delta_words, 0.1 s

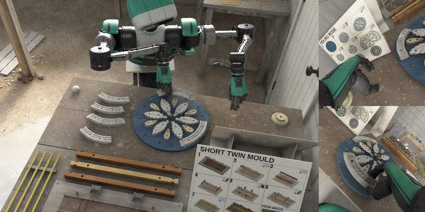R 62 1247 1268, 7 100 0, 6 0 -100, 29, tips 15 25 124, 24 69 125, 6 69 125, -10 42 56, -22 42 51. L 366 1196 1131, -1 100 0, -6 0 100, 47, tips 15 -16 124, 23 -77 126, 6 -78 126, -10 -40 66, -22 -39 60. Base. Camera 1309, 1 73 68, 100 -1 0

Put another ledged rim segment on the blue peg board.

R right 1 down 9 away 1 ccw 1 tipleft 1 close 15t503531488i498483495m499484494r500500500l500500500 L right 0 open 1t500500500i500500500m500500500r500500500l500500500
